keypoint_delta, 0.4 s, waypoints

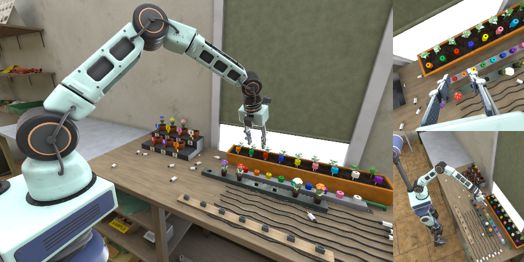R 256 322 732, 27 91 33, 76 1 -65, 52. Base. Camera 516, 0 35 94, 100 1 0

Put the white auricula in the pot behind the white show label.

R595531393508500499503499493 B500500500
